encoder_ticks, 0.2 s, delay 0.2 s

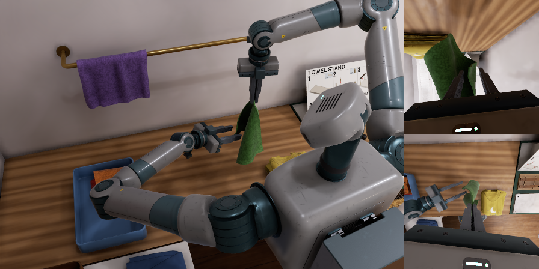R joints 126 26 -115 109 -61 75 91, 535 -98 1213, -1 0 -100, -34 -94 1, 3. L joints 60 38 -83 106 99 -21 -38, 583 -56 1010, 16 -92 -37, 99 17 0, 46. Torso joints 808. Base. Camera -296 489 2099, 62 -29 -73, -42 -91 0
3484,2343,745,3283,1359,2901,3087,3,2736,2480,1103,3254,3175,1808,1619,46,808,0,0,2048

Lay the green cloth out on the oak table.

3484,2343,745,3283,1359,2901,3089,1,2742,2460,1091,3243,3146,1819,1650,45,808,0,0,2048
